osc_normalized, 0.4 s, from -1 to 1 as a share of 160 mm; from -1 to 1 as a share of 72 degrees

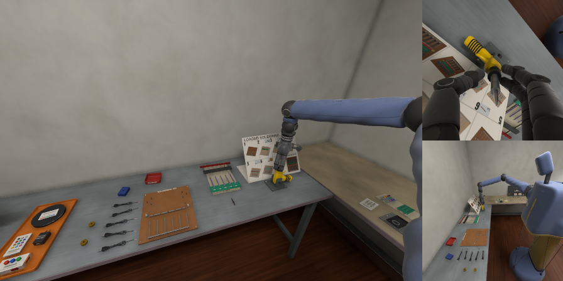R 770 -647 951, -1 0 -100, -63 78 1, 32, tips 0 -28 177, 15 27 178, -15 26 178. Base. Head -16 27. Camera 144 -34 1523, 86 -24 -46, -27 -96 0

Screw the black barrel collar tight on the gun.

[0.006, 0.009, -0.001, 0.002, 0.002, 0.586, 0.57, 0.000, 0.000, 0.000, 0.000, 0.000, 0.000, 0.000, 0.000, 0.000, 0.000, 0.000, 0.000, 0.000, 0.000]
